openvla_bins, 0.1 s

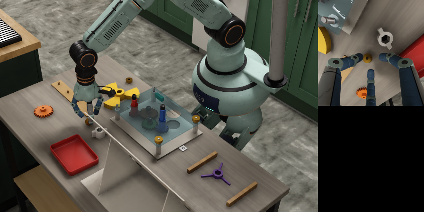R -245 32 1662, -2 78 63, -70 44 -56, 41, tips 0 -28 147, 25 14 147, -25 14 147. Base. Camera 1115, 2 -78 -63

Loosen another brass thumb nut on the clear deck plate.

142 131 120 128 158 151 69 128 128 128 128 128 128 128 128 128 128 128 128
